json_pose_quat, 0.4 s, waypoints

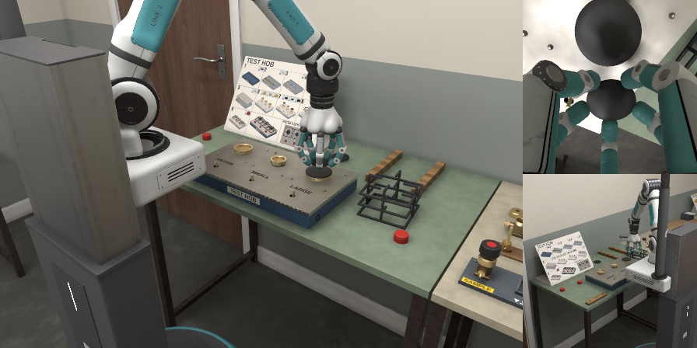R 444 -238 140, 0 -1 -100, -39 -92 0, 45, tips 0 -28 146, 29 -9 146, 18 26 146, -18 25 146, -28 -9 146. Base. Camera -418 -760 632, 68 57 -47, 63 -77 -3
{"arm": {"position": [0.444, -0.238, 0.140], "rotation": [0.003, 0.980, -0.201, 0.001], "gripper": 0.045, "thumb": [0.000, -0.028, 0.146], "index": [0.029, -0.009, 0.146], "middle": [0.018, 0.026, 0.146], "ring": [-0.018, 0.025, 0.146], "little": [-0.028, -0.009, 0.146]}, "base": [0.000, 0.000, 0.000]}

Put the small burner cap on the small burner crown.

{"arm": {"position": [0.482, -0.083, 0.176], "rotation": [0.002, 0.998, -0.069, 0.000], "gripper": 0.030, "thumb": [0.000, -0.021, 0.144], "index": [0.018, -0.006, 0.142], "middle": [0.013, 0.018, 0.143], "ring": [-0.012, 0.017, 0.143], "little": [-0.021, -0.005, 0.143]}}
